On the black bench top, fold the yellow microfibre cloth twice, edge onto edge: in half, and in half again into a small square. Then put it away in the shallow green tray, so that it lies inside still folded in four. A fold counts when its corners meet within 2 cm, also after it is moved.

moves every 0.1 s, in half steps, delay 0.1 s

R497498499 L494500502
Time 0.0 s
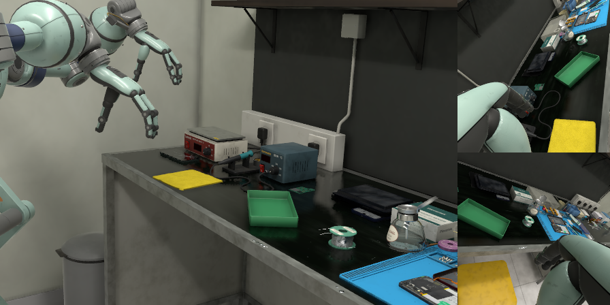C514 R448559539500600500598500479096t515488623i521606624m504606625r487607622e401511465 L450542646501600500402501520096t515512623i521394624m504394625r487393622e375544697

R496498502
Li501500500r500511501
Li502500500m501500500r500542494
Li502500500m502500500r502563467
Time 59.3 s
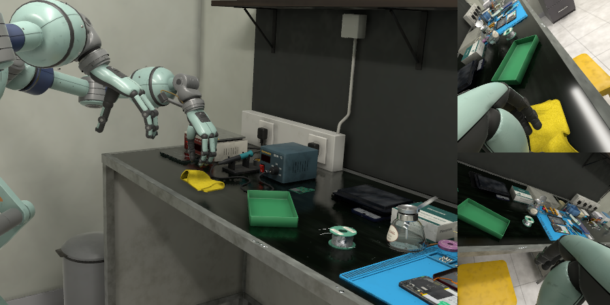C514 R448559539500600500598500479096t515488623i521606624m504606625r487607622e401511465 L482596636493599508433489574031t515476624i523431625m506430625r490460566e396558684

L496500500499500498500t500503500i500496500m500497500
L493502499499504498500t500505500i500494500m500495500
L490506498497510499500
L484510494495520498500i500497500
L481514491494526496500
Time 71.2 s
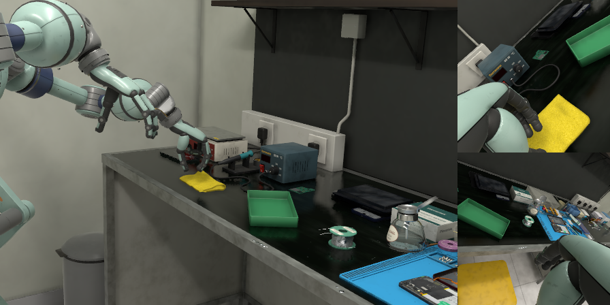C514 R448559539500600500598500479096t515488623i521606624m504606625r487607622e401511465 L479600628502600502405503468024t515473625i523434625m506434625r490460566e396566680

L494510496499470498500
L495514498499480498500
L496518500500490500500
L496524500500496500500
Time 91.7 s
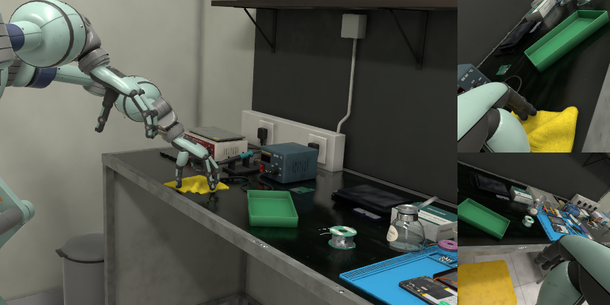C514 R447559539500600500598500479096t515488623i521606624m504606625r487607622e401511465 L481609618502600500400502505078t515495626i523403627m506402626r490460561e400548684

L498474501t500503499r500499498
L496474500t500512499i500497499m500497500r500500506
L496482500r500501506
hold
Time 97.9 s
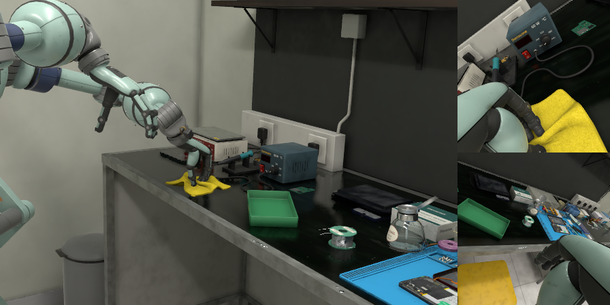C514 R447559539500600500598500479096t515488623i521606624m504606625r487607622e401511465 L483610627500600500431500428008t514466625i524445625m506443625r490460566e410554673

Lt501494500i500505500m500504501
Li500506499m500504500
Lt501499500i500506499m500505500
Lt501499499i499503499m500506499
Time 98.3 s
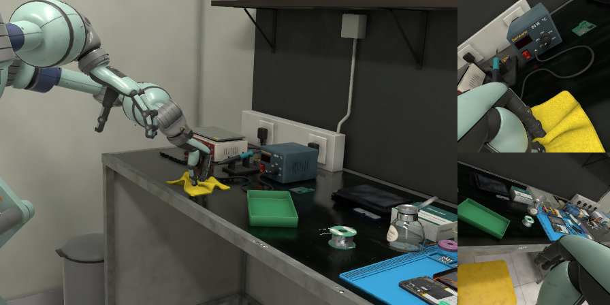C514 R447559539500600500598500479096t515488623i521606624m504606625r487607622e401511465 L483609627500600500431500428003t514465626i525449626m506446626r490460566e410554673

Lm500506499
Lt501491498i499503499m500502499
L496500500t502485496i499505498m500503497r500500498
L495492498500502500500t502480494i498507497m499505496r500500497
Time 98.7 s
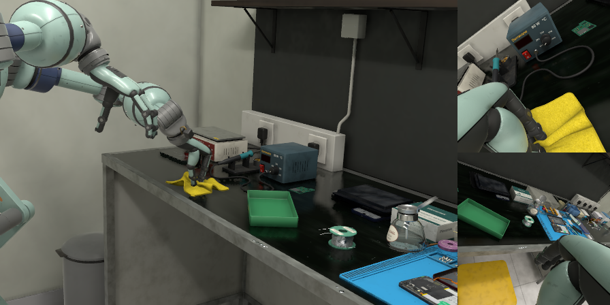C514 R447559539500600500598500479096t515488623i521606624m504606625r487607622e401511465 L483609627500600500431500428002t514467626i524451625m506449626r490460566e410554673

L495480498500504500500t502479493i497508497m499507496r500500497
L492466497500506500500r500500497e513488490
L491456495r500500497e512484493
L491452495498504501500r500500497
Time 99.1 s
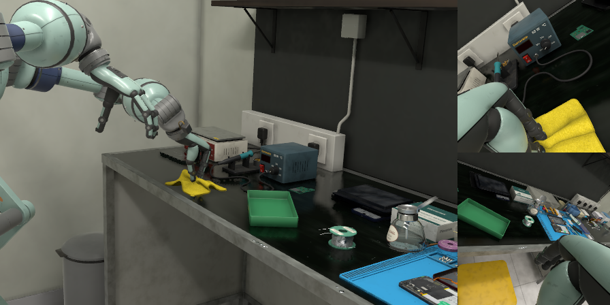C514 R448559539500600500598500479096t515488623i521606624m504606625r487607622e401511465 L482604626500600500429500430000t514466625i524452625m506449625r490460562e410551674

L491452493495502504500r500500497
L488454492494502507500r500499497
L484464487488500514500r500499497
L479472481484500518500
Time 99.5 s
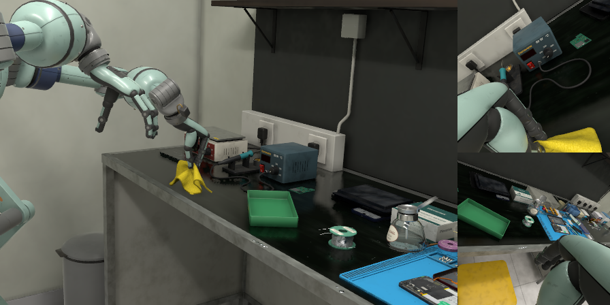C514 R448559539500600500598500479096t515488623i521606624m504606625r487607622e401511465 L479595624495600495428493431000t514466625i524452625m506449625r490459558e411548675

L472480475479500522500r500499498
L467488473476500525500
L464496471475500528500r500499499
L464500470475500528500r500499499
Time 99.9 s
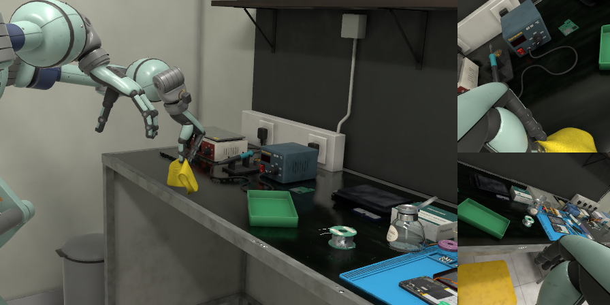C514 R447559539500600500598500479096t515488623i521606624m504606625r487607622e401511465 L473592617478595479431469434000t514466625i524452625m506449625r490458556e411548675

L469506472474500526500
L476512479476500525500
L488520492481500521500
L502524504486500514500
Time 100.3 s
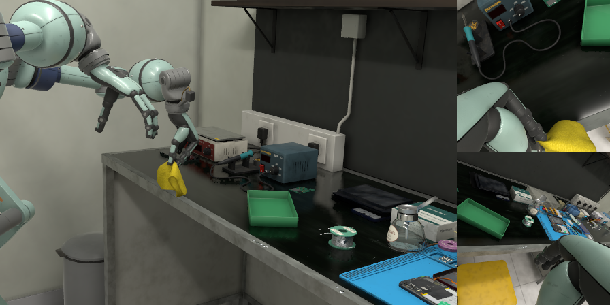C514 R447559539500600500598500479096t515488623i521606624m504606625r487607622e401511465 L468594612462585464439447441000t513466625i524452625m506450624r490457555e411550675

L513526516492500508500
L521524524
L527520530498500501500
L530516531e516500482
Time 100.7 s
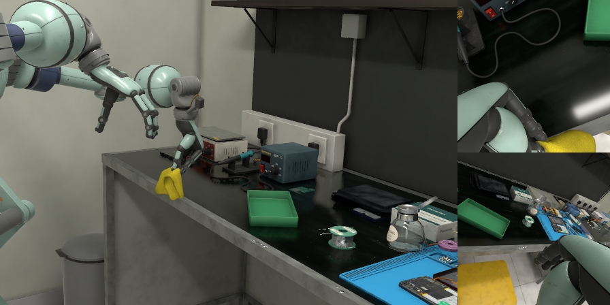C514 R448559539500600500598500479096t515488623i521606624m504606625r487607622e401511465 L472599616458582461441443443000t513466625i524452625m506450624r490457555e410551674

L532512535503500497500e516500482
L534508536506500493500
L532508535509500490500
L532508535514498486500
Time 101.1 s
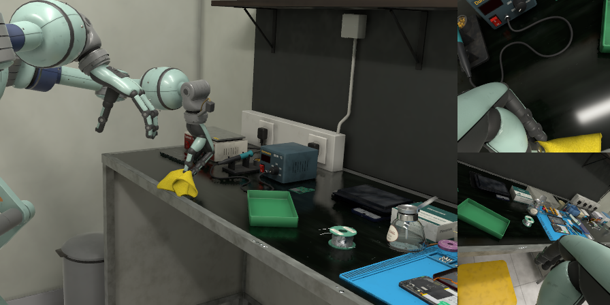C514 R448559539500600500598500479096t515488623i521606624m504606625r487607622e401511465 L480602624461585463439447442000t513466625i524452625m506450624r490457555e411551674

L531508533518500482500
L529510529518500480500
L523512525515500483500
L517512521510500487500
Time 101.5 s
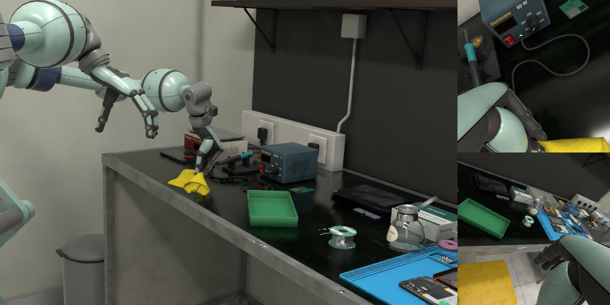C514 R448559539500600500598500479096t515488623i521606624m504606625r487607622e401511465 L487605630472592474433462436000t513466625i524452625m506450625r490457555e411551674

L511510515506500493500
L506506508
L502502504
hold
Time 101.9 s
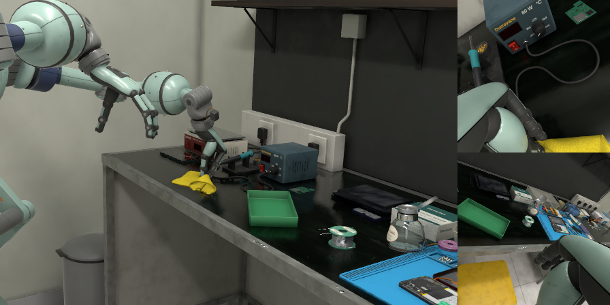C514 R448559539500600500598500479096t515488623i521606624m504606625r487607622e401511465 L489607633475594476432466435000t513466625i524452625m506449625r490457555e411551674

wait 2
Lt503487496i499501499m500500499r500501503
Lt502500498i501489501m501489500r500501505
Lt502509499i502481501m501483501r500504507
Lt501512500i501481500m500483501r500502507
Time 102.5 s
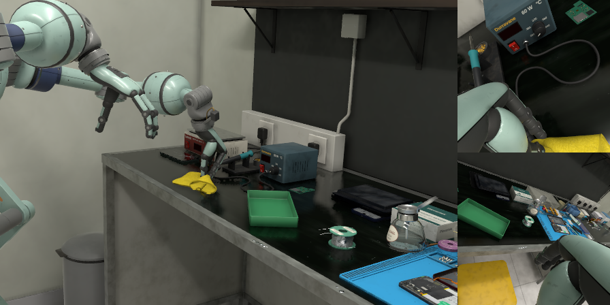C514 R448559539500600500598500479096t515488623i521606624m504606625r487607622e401511465 L489607633475594476432466435011t515467624i525443626m506440625r490459560e411551674

Lt500510500i499486499m500490500r500501506
Lt500504500i499495499m500497500
hold
hold
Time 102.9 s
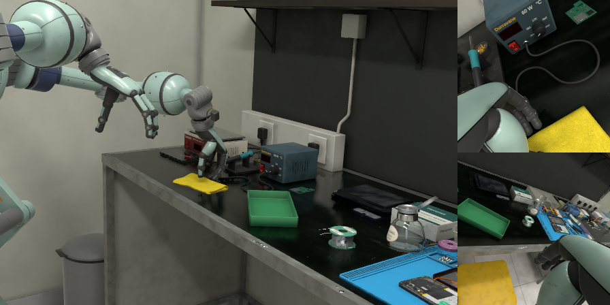C514 R448559539500600500598500479096t515488623i521606624m504606625r487607622e401511465 L489607633475594476432466435031t515476624i524430625m507430625r490460566e411551674

hold
L498496501
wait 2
L499496503
L502492506
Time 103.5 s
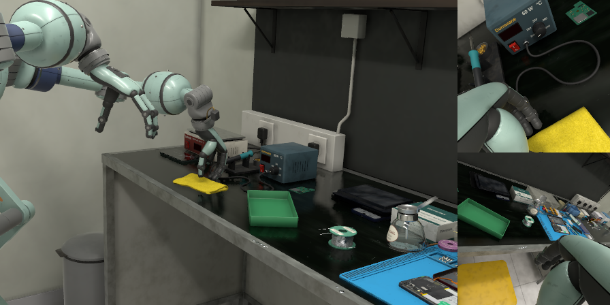C514 R448559539500600500598500479096t515488623i521606624m504606625r487607622e401511465 L489606633475594476432466435031t515476624i524430625m507430625r490460566e411551674

L506484508501502497500
L508478510503506497500
L505468507504516494500
L499462503504524494500
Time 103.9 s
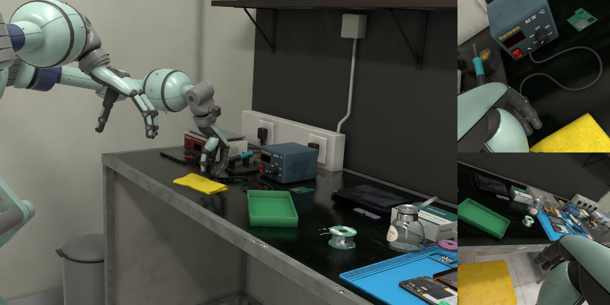C514 R448559539500600500598500479096t515488623i521606624m504606625r487607622e401511465 L491602635476595479428468438031t515476624i524430625m507430625r490460566e411550674

L493464499503530492500
L490474496502536490500
L488484496502538488500
L486494497499538492500
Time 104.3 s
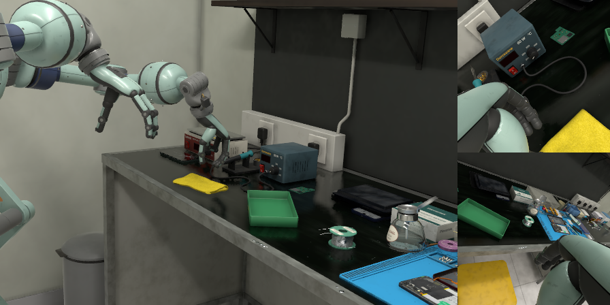C514 R448559539500600500598500479096t515488623i521606624m504606625r487607622e401511465 L490597634478597488413475457031t515476624i524430625m507430625r490460566e408547678

L485498500499538492500
L485498500499538492500
L484498498499538492500e492496508
L485498500497538493500
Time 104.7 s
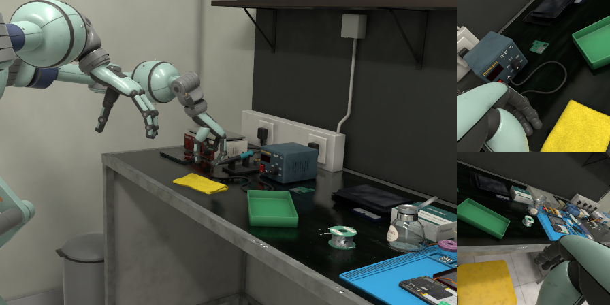C514 R448559539500600500598500479096t515488623i521606624m504606625r487607622e401511465 L487597634481598493403480484031t515476624i524430625m507430625r490460566e402546683

L487496499497538493500
L487498499497536493500
L485498500499536492500
L485498500498538490500
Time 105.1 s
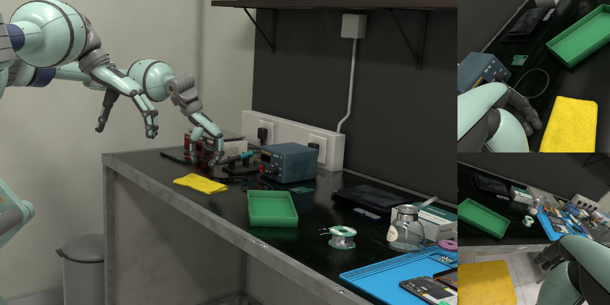C514 R448559539500600500598500479096t515488623i521606624m504606625r487607622e401511465 L485597634485599497402486511031t515476624i524430625m507430625r490460566e398544687

L485496500498540490500
L485498500497538493500
L485498500497538493500
L485498500499538492500
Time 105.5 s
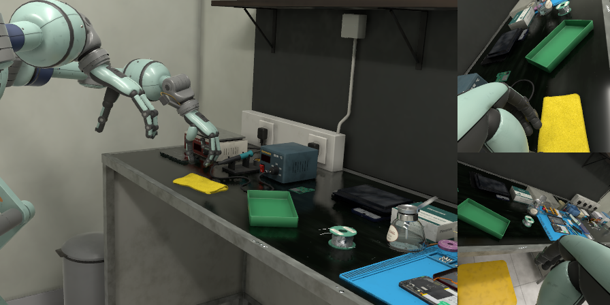C514 R448559539500600500598500479096t515488623i521606624m504606625r487607622e401511465 L483596634491600499408492538031t515476624i524430625m507430625r490460566e393543689

L485498500499538492500
L484498498499538492500
L485498500499536492500
L487498501499534492500
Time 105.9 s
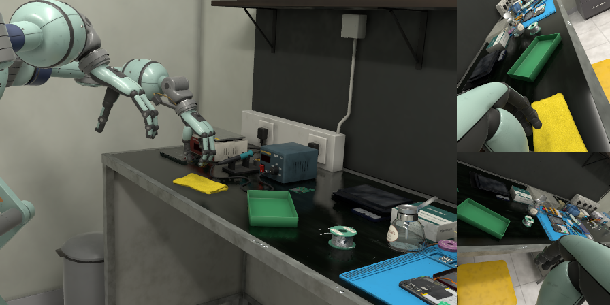C514 R448559539500600500598500479096t515488623i521606624m504606625r487607622e401511465 L480596634497600500421498562031t515476624i524430625m507430625r490460566e391543691

L489498500498526494500
L492498501498518496500
hold
hold
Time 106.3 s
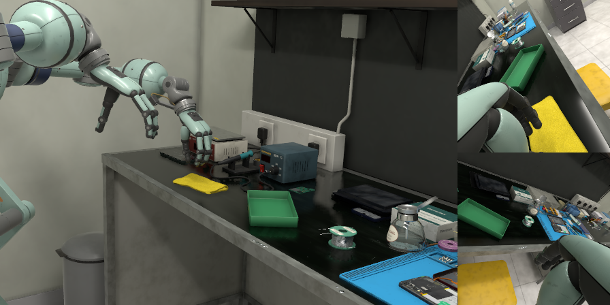C514 R448559539500600500598500479096t515488623i521606624m504606625r487607622e401511465 L479596634500600500431500572031t515476624i524430625m507430625r490460566e390543691

hold
L490504498t500496500i500503500m500504500
L481508495t500495499i499501500m500503499
L469516493499500498500t501482495i499508498m499509497r500499498
L462520492t500499500i500501500m500501500r500499500
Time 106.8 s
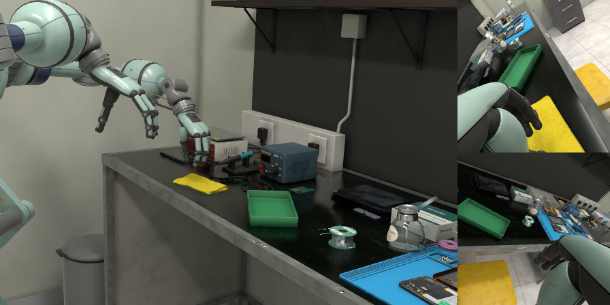C514 R448559539500600500598500479096t515488623i521606624m504606625r487607622e401511465 L477597633500600500431500572024t515472624i524432625m506434625r490460566e388542693

L462524492t501495499i500503499m500503499r500500499
L465528495497498499500t502485495i499508498m500508497r500500498
L477528497t500504501i500497501m500498501r500500501
L488526498t499510503i500497502
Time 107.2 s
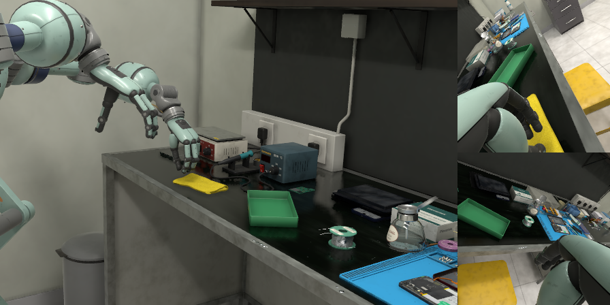C514 R448559539500600500598500479096t515488623i521606624m504606625r487607622e401511465 L470603631501600499430502572003t517458620i523440623m506441622r490460564e384541694

L495526498i501495502
L496524500
L498518501
L498510501
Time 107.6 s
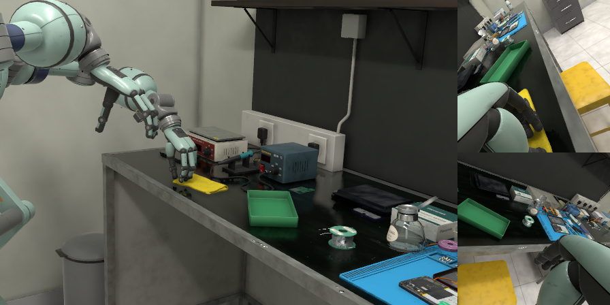C514 R448559539500600500598500479096t515488623i521606624m504606625r487607622e401511465 L469609631501600498430502572023t515472624i524434625m506435625r490459566e384542694

L498504501
L496502502
hold
Lm500499501
Lt500497500i500502500m500501501
Lt500494500i500505500m500504501
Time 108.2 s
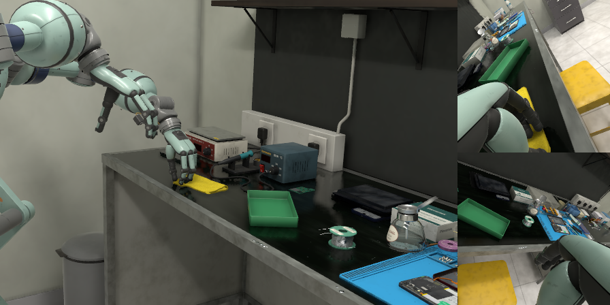C514 R447559539500600500598500479096t515488623i521606624m504606625r487607622e401511465 L470609631502600498430502572022t515472625i524435626m506435625r490459566e384543694

L498502501i500505500m500505500
Lt500495500i500506500m500505500
Lt500495500i500506500m500505500
Lt500499499i500501499m500500501
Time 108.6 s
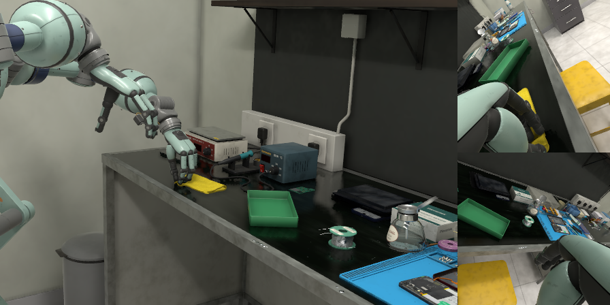C514 R447559539500600500598500479096t515488623i521606624m504606625r487607622e401511465 L470609631502600498430502572008t515465625i524442626m506442625r490459566e384543694

Lt500494498i499503499m500502499r500500499
Lt501490497i499505499m500504499r500500497
Lt501488497i499506499m500505499
L499500498m500504499r500500497
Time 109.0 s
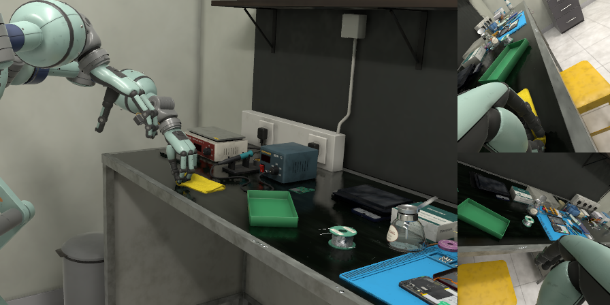C514 R447559539500600500598500479096t515488623i521606624m504606625r487607622e401511465 L470609631502600498430502572001t516460623i523445625m506444624r490459564e384543694

L502500495i499504498r500500497
L504500494i499505498r500500497
L504500494r500500497
L500500496m500504499r500500497
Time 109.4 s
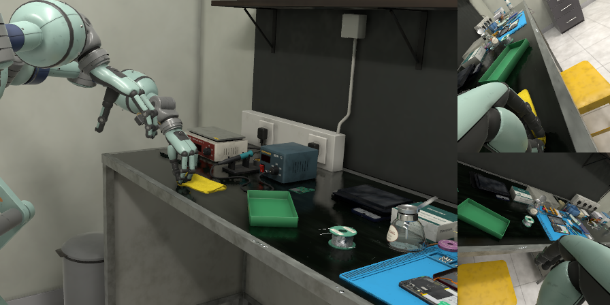C514 R447559539500600500598500479096t515488623i521606624m504606625r487607622e401511465 L471609630501600498430502572000t515460624i523445625m506445624r490459560e386544693

hold
Lr500499497
hold
Lt500493498i499504499m499503499
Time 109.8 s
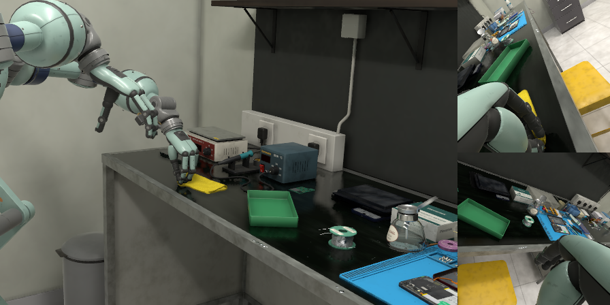C514 R447559539500600500598500479096t515488623i521606624m504606625r487607622e401511465 L471609630502600498430502571000t516460624i523445625m507445625r490458557e386544693

Lt500494498m499502499r500499499
L499494503i500503499
L500488504t500495498r500499500
L503478507t500496499i500502499m500501499r500500501
L506470508t500497499r500500502
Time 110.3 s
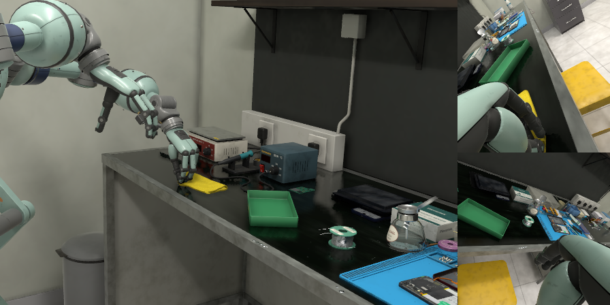C514 R448559539500600500598500479096t515488623i521606624m504606625r487607622e401511465 L471608630501600498430502572000t515460624i524446625m506445625r490457556e386543693

L507468512t500496499r500501502
L510470513t500494498i499503499m500503499
L513474516t501493498i499504499r500500499
L515480520
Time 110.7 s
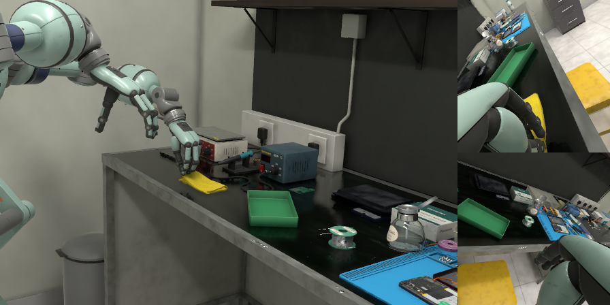C514 R447559539500600500598500479096t515488623i521606624m504606625r487607622e401511465 L473602633501600498430502572000t515460624i524445625m506445625r490458558e386542694

L515484520r500499498
L511488517t500495498i499503499
L501498508t500496499i499502499m500502499r500500501e521506489
L492510501t500498500m500501500r500501502
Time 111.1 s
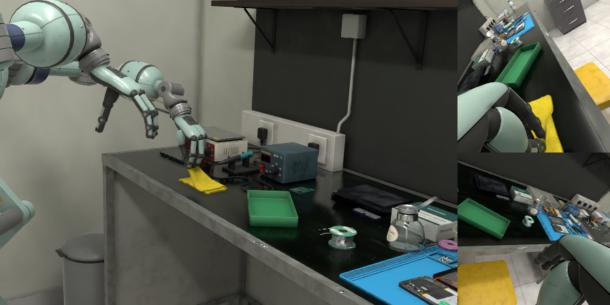C514 R448559539500600500598500479096t515488623i521606624m504606625r487607622e401511465 L477599636501600498430502572000t515460624i524446625m506445625r490457556e386541693

L488514496i500501500r500501503
L484518494t500499500r500501503
L484520494r500501503
L484520494r500501503
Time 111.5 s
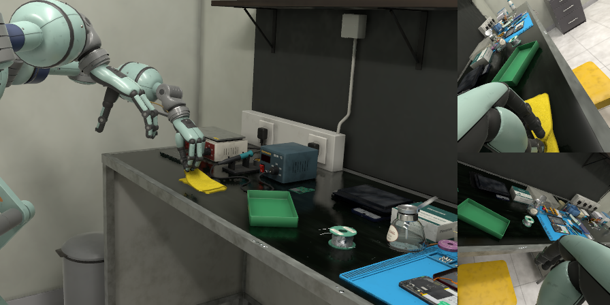C514 R448559539500600500598500479096t515488623i521606624m504606625r487607622e401511465 L474603635501600498430502572001t515461624i524445625m506444625r490459560e385541694

L485516495
L490510498r500500502
L494504500r500500502
Lt500499500
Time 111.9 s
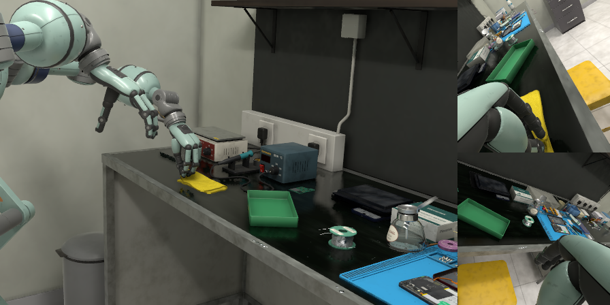C514 R448559539500600500598500479096t515488623i521606624m504606625r487607622e401511465 L472606634501600498430502572001t515461624i524446625m506445625r490459563e385541694

hold
Lr500500501
hold
L498500501t500502500i500497500m500497500
L496502502t500509500i500491500m500491500r500500501
L494502502t500513500i500487500m500488500r500500502
